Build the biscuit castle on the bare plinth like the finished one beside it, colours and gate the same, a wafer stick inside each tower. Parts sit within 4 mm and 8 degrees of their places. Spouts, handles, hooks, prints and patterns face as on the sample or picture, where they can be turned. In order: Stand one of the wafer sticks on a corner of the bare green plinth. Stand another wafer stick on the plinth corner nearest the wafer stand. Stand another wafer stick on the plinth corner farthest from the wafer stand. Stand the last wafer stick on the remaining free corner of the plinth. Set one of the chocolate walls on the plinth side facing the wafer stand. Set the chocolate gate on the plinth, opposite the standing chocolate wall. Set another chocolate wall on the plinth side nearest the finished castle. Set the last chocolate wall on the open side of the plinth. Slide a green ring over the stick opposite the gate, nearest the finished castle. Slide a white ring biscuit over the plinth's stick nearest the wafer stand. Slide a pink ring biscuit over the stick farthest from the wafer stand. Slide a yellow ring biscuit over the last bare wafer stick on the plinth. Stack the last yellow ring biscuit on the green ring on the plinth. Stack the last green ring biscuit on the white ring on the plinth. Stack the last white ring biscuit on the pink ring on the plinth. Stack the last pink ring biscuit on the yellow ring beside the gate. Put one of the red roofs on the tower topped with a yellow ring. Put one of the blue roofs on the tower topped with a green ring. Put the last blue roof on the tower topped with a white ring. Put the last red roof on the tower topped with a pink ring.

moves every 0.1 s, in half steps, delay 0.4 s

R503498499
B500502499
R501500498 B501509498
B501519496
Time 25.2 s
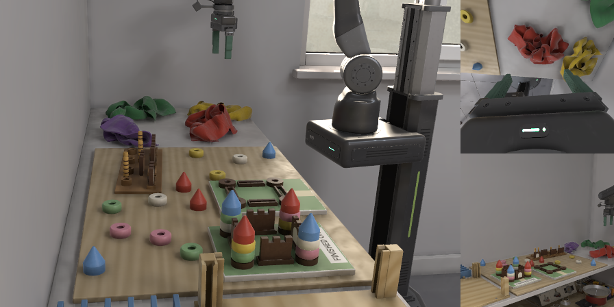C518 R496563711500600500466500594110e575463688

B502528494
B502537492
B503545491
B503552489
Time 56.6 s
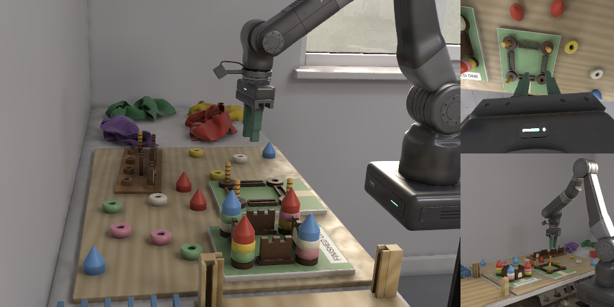C518 R514590567496600498464500593031e586468566

R415506575500508504500
R417506576500506504500
R417506576499506506500
R417508576499508506500
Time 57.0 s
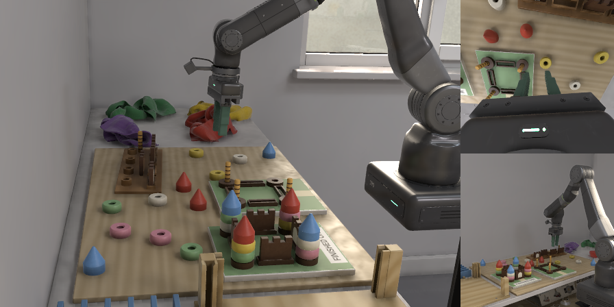C518 R495592584494600498468500595031e572475572

R418508574500508504500
R415506575500508504500
R415506575500506504500
R418508574500506504500
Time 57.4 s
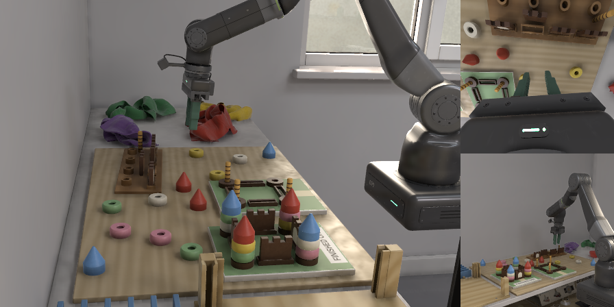C518 R477594600491600497473500596031e559484580

R422512570500506504500
R429514564500506504500
R441518552
R455522541501502503500
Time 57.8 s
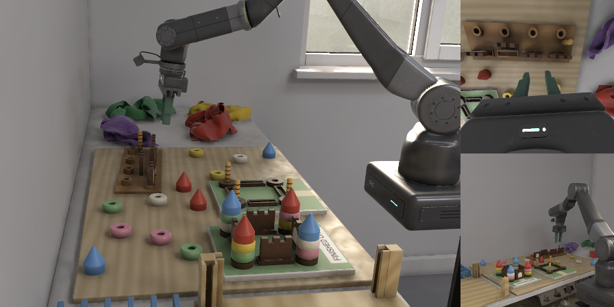C518 R461595614489599498478500598031e546497588

R474524523
R488522512
R497510503499500502500
R500502500
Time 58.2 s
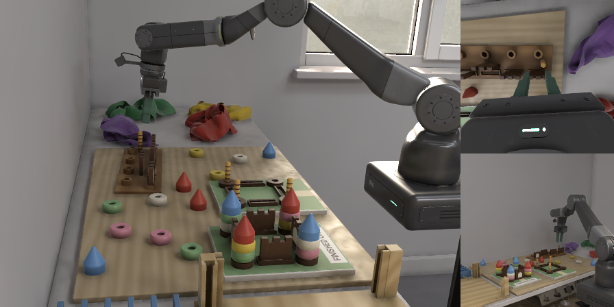C518 R444600629487599498482500598031e535514596

hold
hold
hold
hold
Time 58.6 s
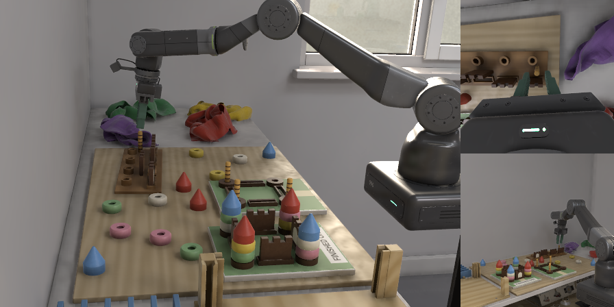C518 R441604632486599497482500598031e532522598

R504496495
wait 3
R502510496
R502522496
R503534497
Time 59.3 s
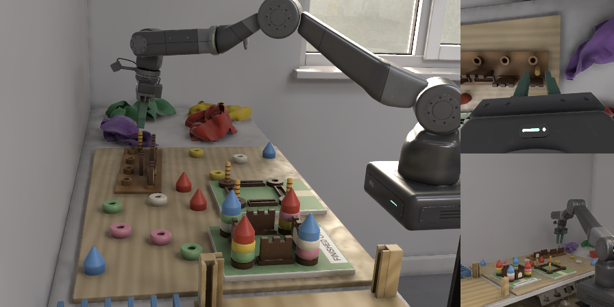C518 R441603632486599497482500598031e532521598

R503536499
R503530499
R503518499
R503506499
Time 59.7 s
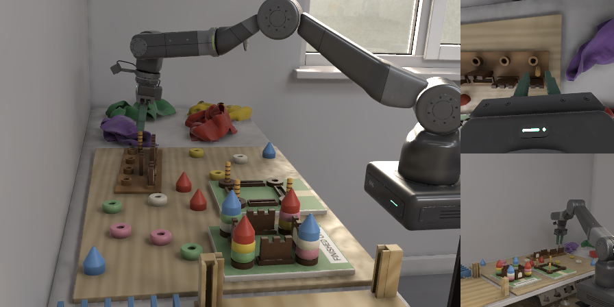C518 R441606631486599497482500598031e532522598

hold
hold
R501496498500500500479
hold
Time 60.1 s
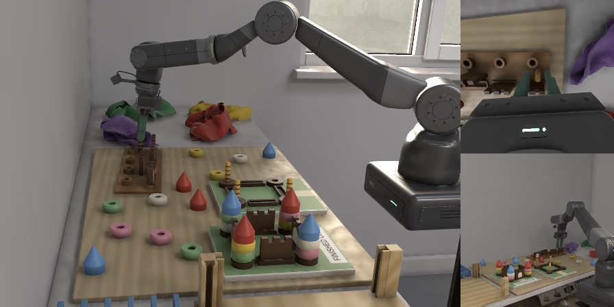C518 R441612631486599497482500598031e531525598

R503498497
hold
hold
hold
hold
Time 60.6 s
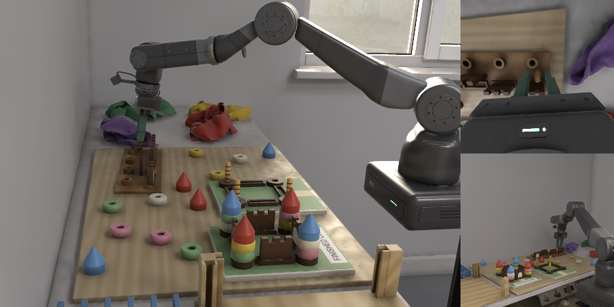C518 R441613631486599497482500598031e531525598

hold
R503478499
R503458497
R513432491
R530420483
R552422469
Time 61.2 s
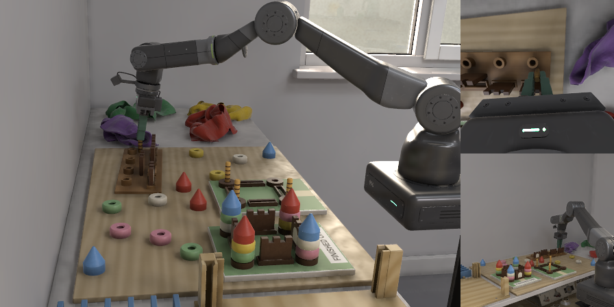C518 R441613631486599497482500598011e531525598

R574442454
R587464445
R592482443
R595496442
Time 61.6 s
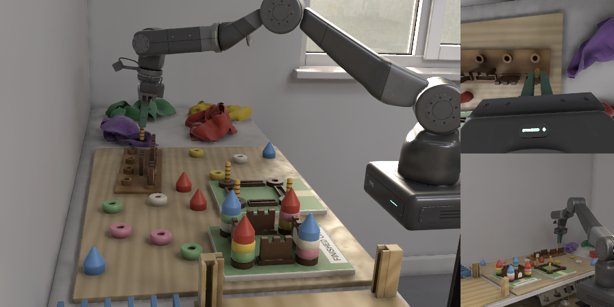C518 R444601630486599497482500598011e535516597

R595502442
R595504442
R595504442
R593504441
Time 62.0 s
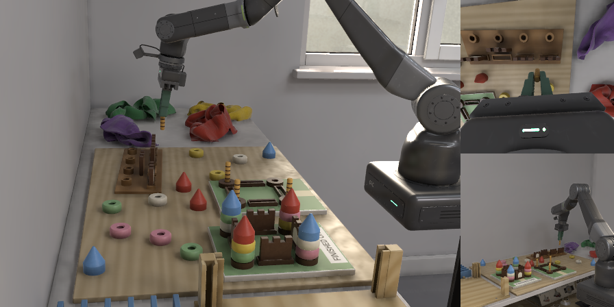C518 R461592619486599497482500598011e548496590

R595504442
R595504442
R595504442
R592504443
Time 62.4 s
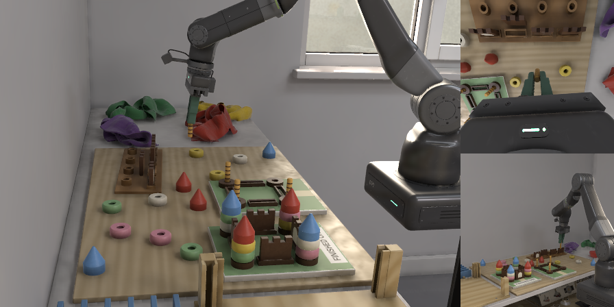C518 R480593607486599497482500598011e561482584

R592506443
R592508443
R592512443
R584518451
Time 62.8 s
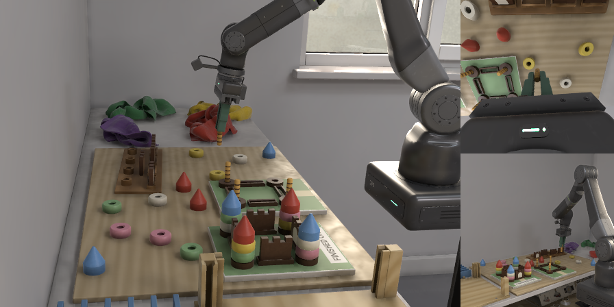C518 R500594595486599498482500598011e574473578

R573524456
R555530466
R542536475
R524534487
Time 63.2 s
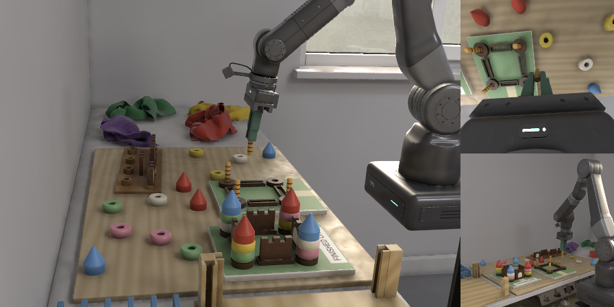C518 R517596584486599498482500598011e586467573

R510528493
R503516499
hold
hold
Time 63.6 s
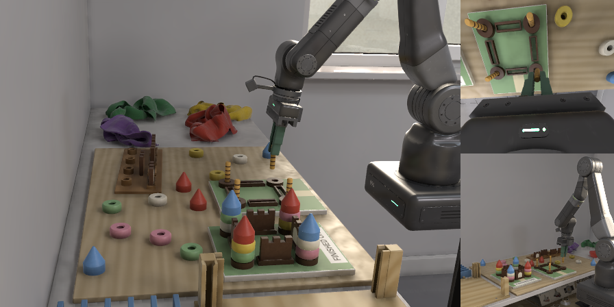C518 R532603575486599498482500598011e589466569

hold
hold
hold
R499500502
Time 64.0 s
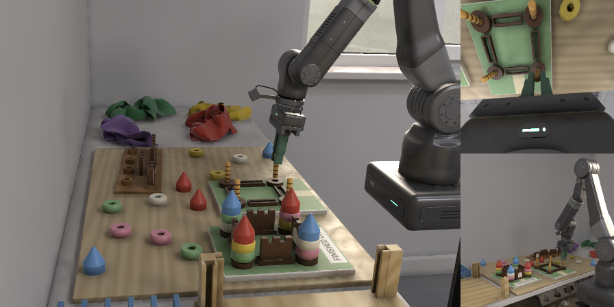C518 R533607575486599497482500598011e585468568

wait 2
R502500501
hold
R502502501
R502508501
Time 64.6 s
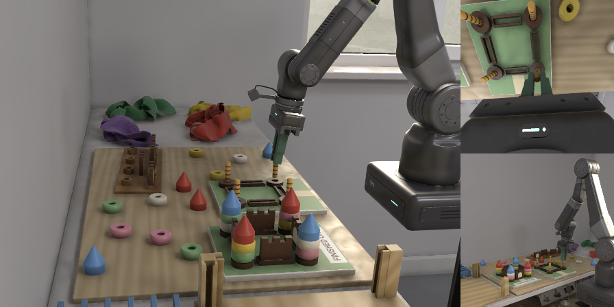C518 R533607575486599497482500598011e585468568

R502518501
R503522499
R503520499500500500510
R502512501
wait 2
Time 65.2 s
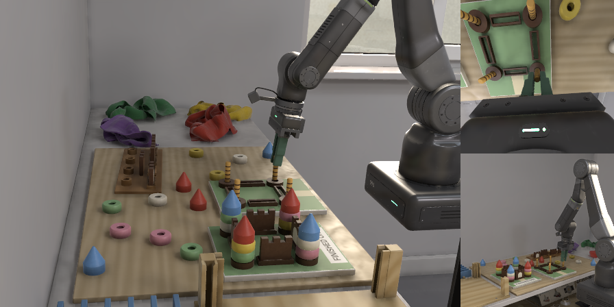C518 R533609575486599497482500598011e583469568

hold
hold
hold
hold
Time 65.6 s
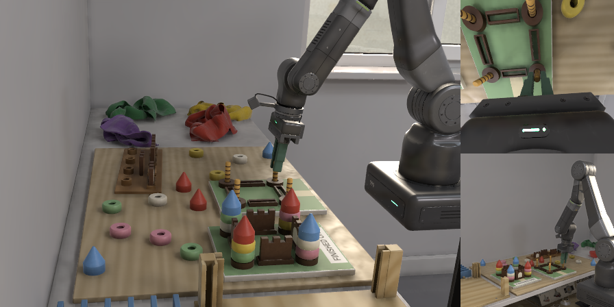C518 R533612575486599497482500598022e580470567

R503480499
R500458500500500500508
R493434501500494500500
R483420503501486498500
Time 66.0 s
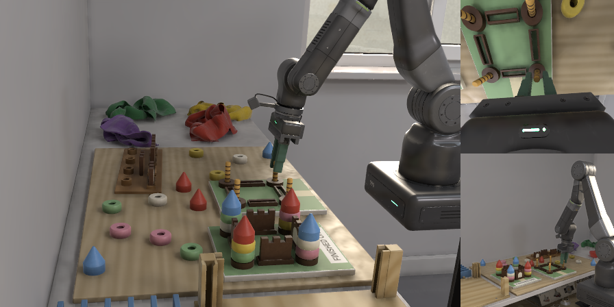C518 R533612575486599497482500598021e580470567

R466426507501476498500
R449446510501468498500
R436468510502464496500
R431482512502464496500
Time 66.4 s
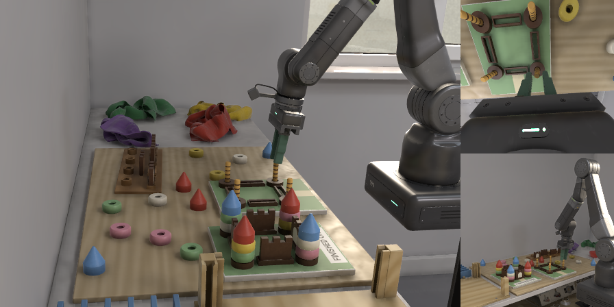C518 R532604575487599497480500598021e588467569

R428494513502464496500
R428500513502464496500
R428506513503462499500
R430510514503464499500
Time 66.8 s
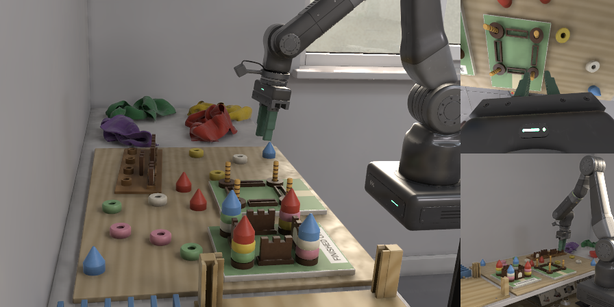C518 R522592577489599495460500592029e591466571

R430510514503464499500
R430510514503464499500
R430510514503464499500
R430510514503464499500
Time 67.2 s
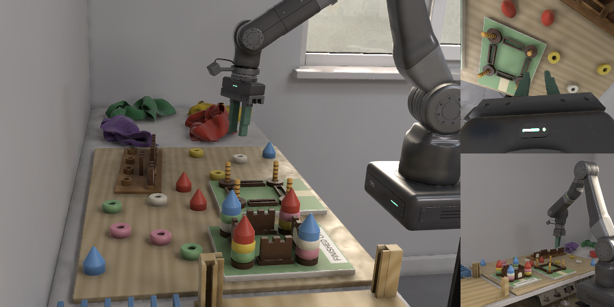C518 R507592580493600494437500577029e579471572

R430510514503464499500
R430510514504464500500
R430510514504462500500
R430510514504462500500
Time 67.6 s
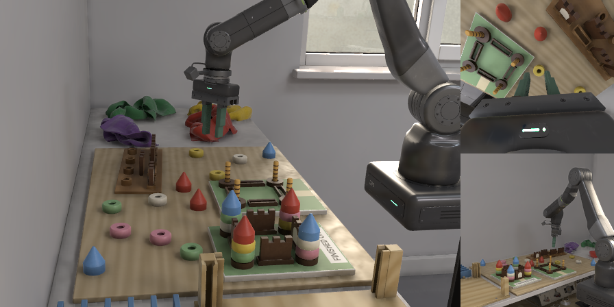C518 R491594583496600494418500558029e566479573

R428510513503464499500
R428512513503464499500
R430516514504464502500
R432520513504468502500
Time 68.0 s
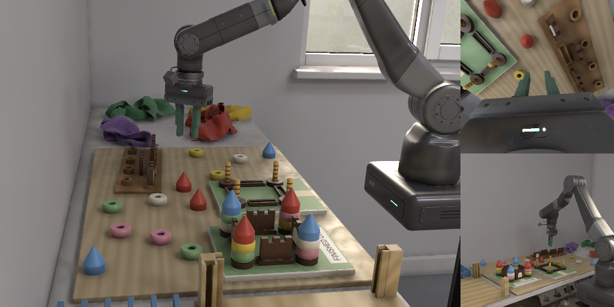C518 R476597586499600496406500533029e554488574

R440522510502476501500
R452524509502484501500
R471524506
R486522502501498503500
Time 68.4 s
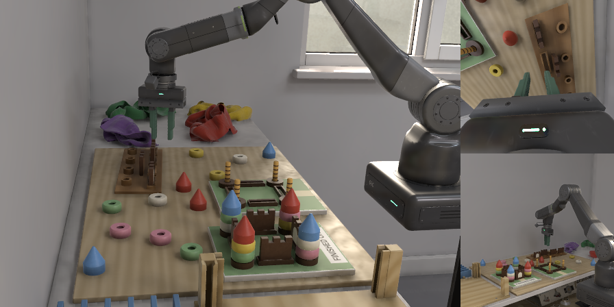C518 R462599588501600498401501510029e542501575

R496512500
R501502498
R503500499500500500500
hold
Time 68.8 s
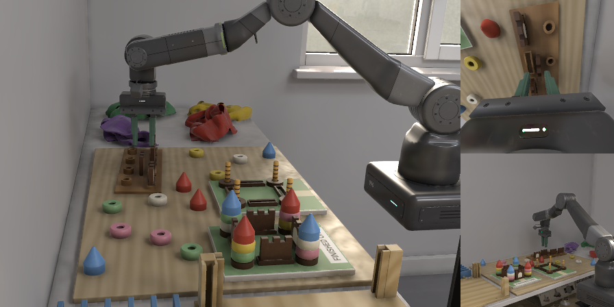C518 R449605591501600500400501494029e534513575

R503500499
R503510497
R504522495500498500500
R504534495
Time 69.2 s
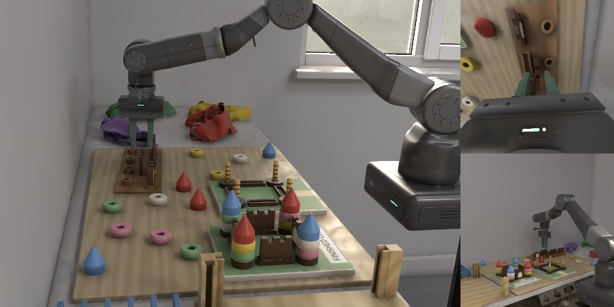C518 R449607591500600500400500493029e534514575

R502538496
R501530498
R502520501
hold
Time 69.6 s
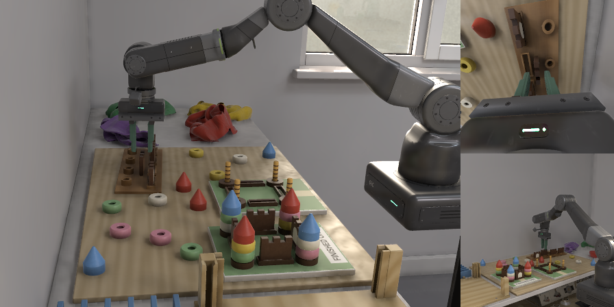C518 R449609591500600500400500493029e533515575

R503502499
hold
R503498499500500500479
hold
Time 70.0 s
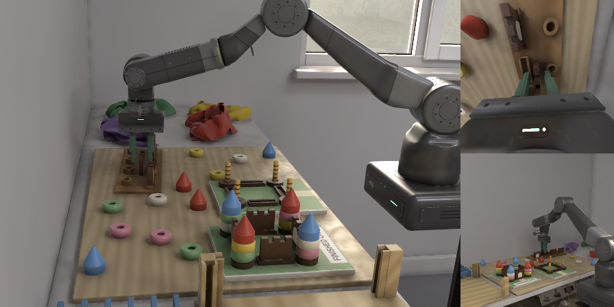C518 R449616590500600500400500493029e532518575

hold
hold
hold
hold
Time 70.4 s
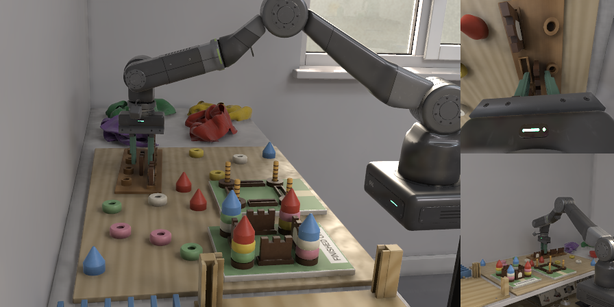C518 R449617590500600500400500493029e531518575

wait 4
R503498499
hold
hold
R503480499
R505460498
R512436492499498502500
R527422484
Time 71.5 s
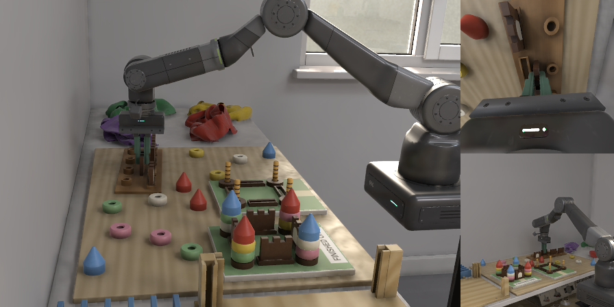C518 R449617590500600500400500493009e531518575

R548424471500496500500
R567440458
R581462449500496500500
R587478445500496500500
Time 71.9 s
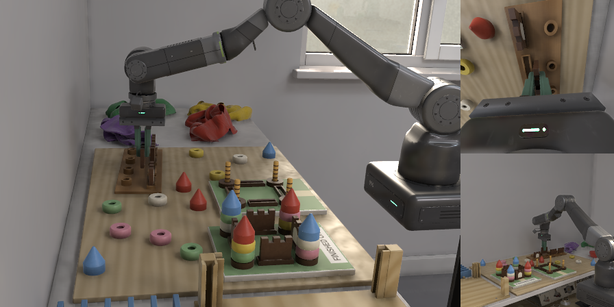C518 R450610590500600500400500492009e534513575

R590492447501496498500
R591498445501496498500
R589502444500496500500
R588502446500496500500
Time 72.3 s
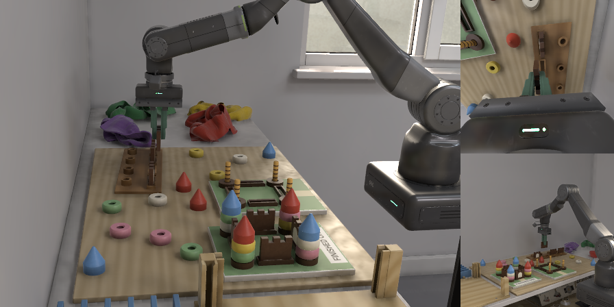C518 R462597582499600500401499490009e546497571

R588508448498496499500
R585514449498496499500
R576524453500496500500
R564532461500496500500
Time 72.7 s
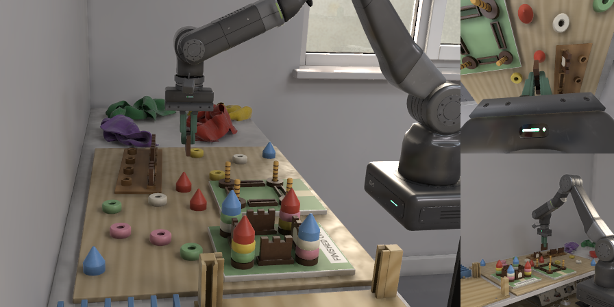C518 R481596570500600500401500487009e558485565

R548542471
R533544480
R520540489501498498500
R511530496
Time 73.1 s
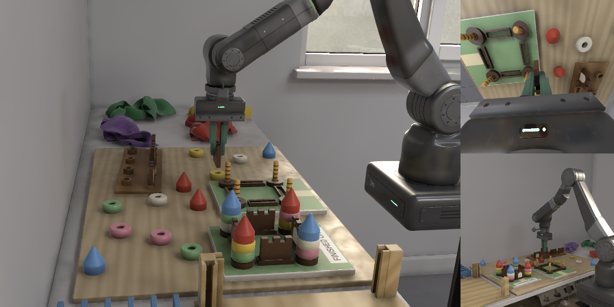C518 R499600559499600500401499484009e568479561

R502516501
R502506501
R502500501
hold
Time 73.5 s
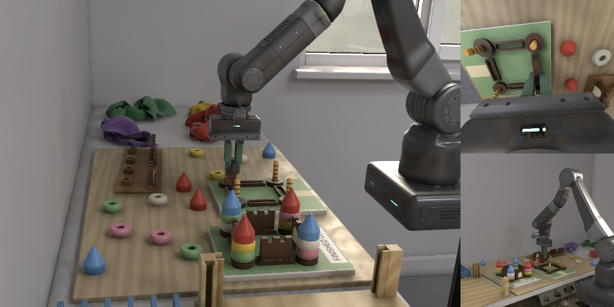C518 R506609554500600500402500482009e567480557

hold
hold
hold
R501500503
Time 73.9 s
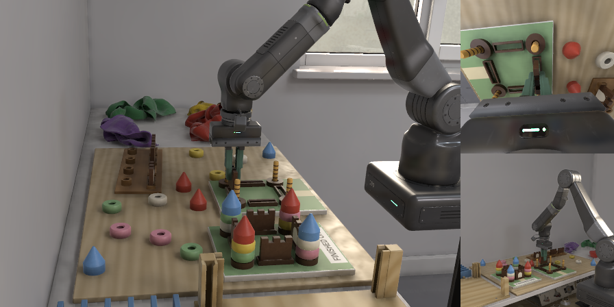C518 R507611554500600500402500482009e566481556

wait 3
R503506499
R501516498499502502500
R501520498
R502518501500500500510
hold
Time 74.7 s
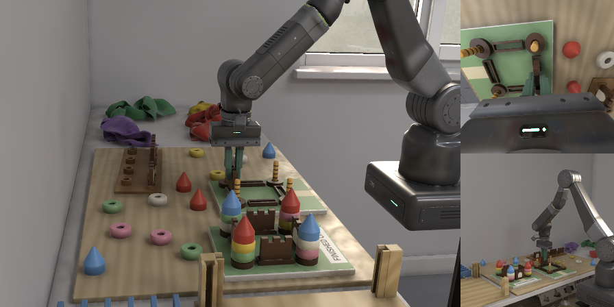C518 R506611555500600500402500482009e565481556

R502502501
hold
hold
hold
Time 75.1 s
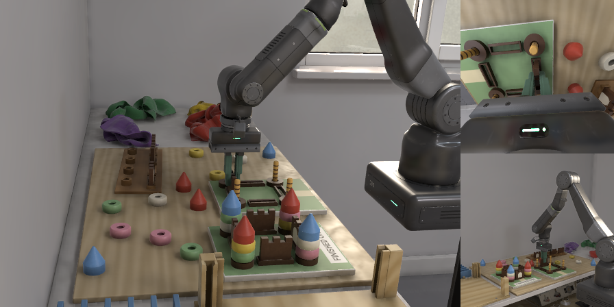C518 R506615554500600500402500482009e563483555

R502480501
R502454501500500500510
R497424503500502500500
R486406507
R461406513500502500500
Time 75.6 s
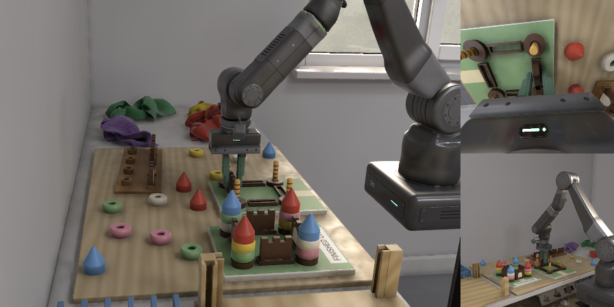C518 R506616554500600500402500482019e563483555

R435424521500504500500
R411458527500504500500
R399490533500504500500
R396516536500504500500
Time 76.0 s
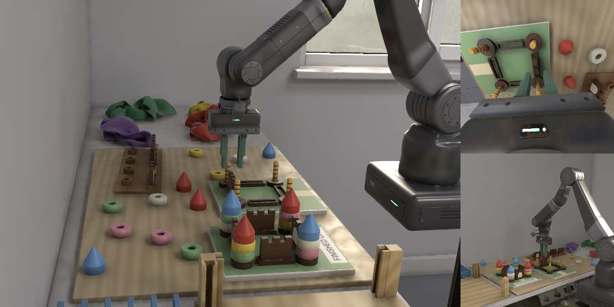C518 R506604555500600500401500483025e570477558

R396528534500506500500
R402536532
R412538530499504502500
R427538524
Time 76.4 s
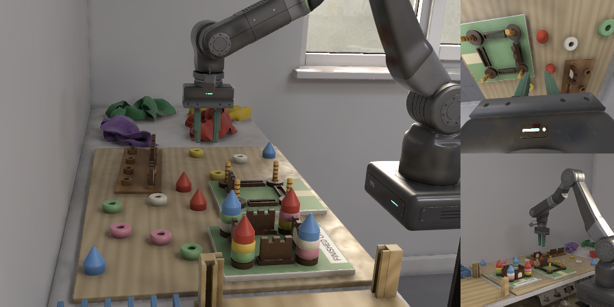C518 R488592560500600500401500486029e564481561

R445536519
R466532511
R485528504
R496516500
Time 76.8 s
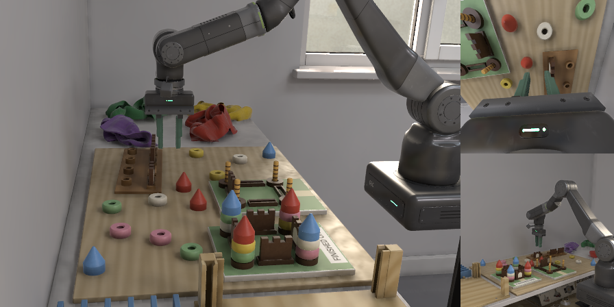C518 R466599567501600500401501489029e548496564

hold
hold
R503498499500502500500
hold
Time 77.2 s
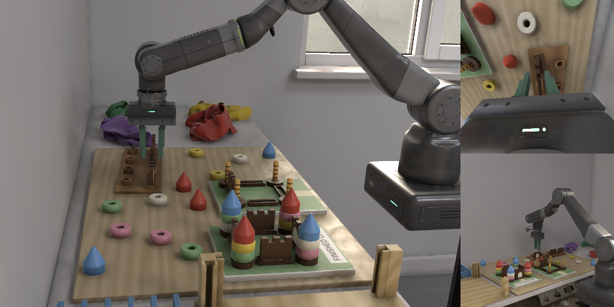C518 R458606570501600500401500490029e540505565

R502498501
R502500501
R503512499
R503524497
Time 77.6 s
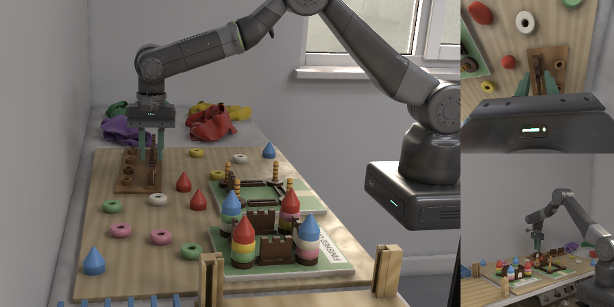C518 R457607570500600500401500490029e540505565

R503534497
R503536499
R502530501
R502520501
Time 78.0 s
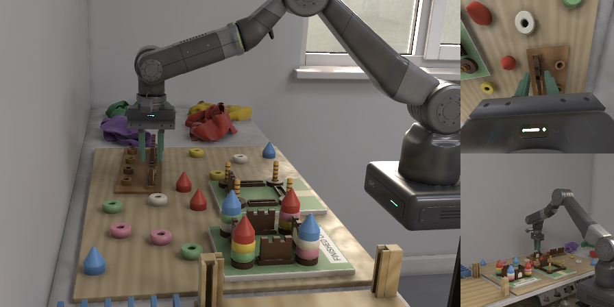C518 R458609570500600500400500490029e540506565

R502510501
hold
hold
R503498499500500500479
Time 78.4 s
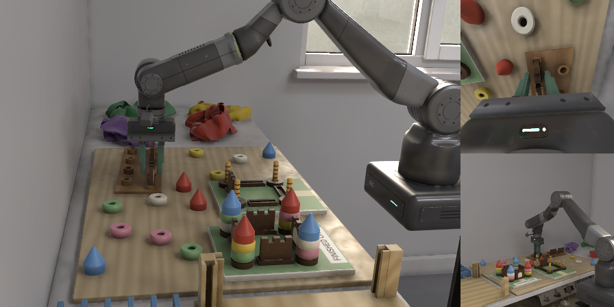C518 R458616570500600500400500490029e537509564

hold
hold
hold
hold
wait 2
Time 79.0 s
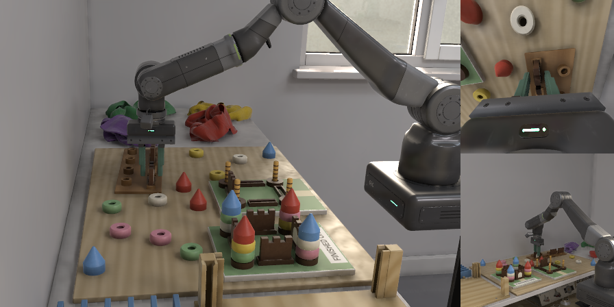C518 R458617569500600500400500490029e537510564

hold
R502478501
R507454499
R529432498501498503500
R556426493
R582434489500498500500
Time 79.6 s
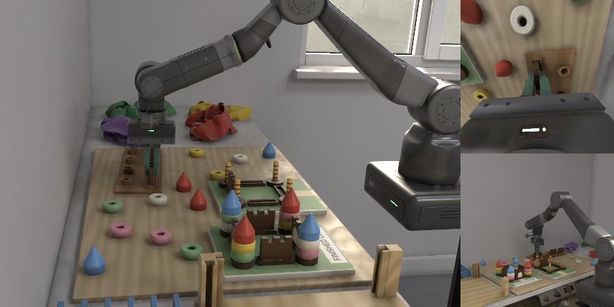C518 R458617569500600500400500490009e537510564

R601452487501496498500
R611470487
R614480486500498500500
R614486486498496499500
